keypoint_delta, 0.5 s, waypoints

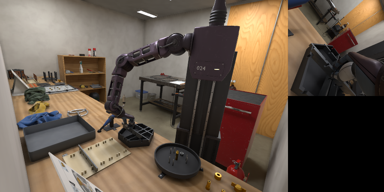R -66 442 792, 22 97 -9, 74 -10 67, 0, tips 12 34 104, 19 45 105, 4 46 105, -9 34 48, -17 32 45. Base. Camera 521, 2 27 96, 100 -6 0

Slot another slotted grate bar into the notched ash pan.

R503502501500499500499500500t506535479i496483491m500483490r500500499l501500500 B500500500
